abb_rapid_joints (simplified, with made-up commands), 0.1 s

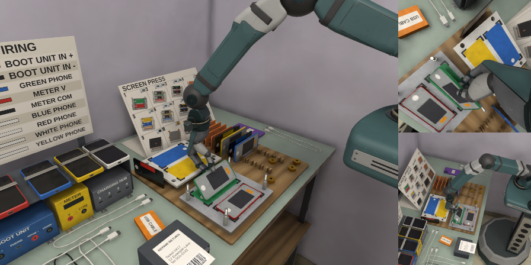R joints -32 58 87 43 19, 460 278 82, -67 -19 -72, 70 13 -70, 1, tips 15 38 124, 24 54 125, 6 53 125. Torso joints 742. Base. Camera -39 735 563, 69 -56 -46, -63 -78 1
MoveAbsJ [-31.9,57.6,86.6,43.5,19.0], v10, fine, tool0;
g_MoveTo 0.8;
Set_thumb [15.3,37.5,123.7];
Set_index [23.6,53.6,125.3];
Set_middle [5.8,53.0,125.2];
Set_torso [742.5];
Set_base [0.0,0.0,0.0];

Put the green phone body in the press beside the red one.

MoveAbsJ [-32.1,57.3,88.6,41.3,19.2], v100, fine, tool0;
g_MoveTo 0.2;
Set_thumb [16.1,46.6,120.9];
Set_index [22.7,49.2,123.9];
Set_middle [6.1,49.0,123.1];
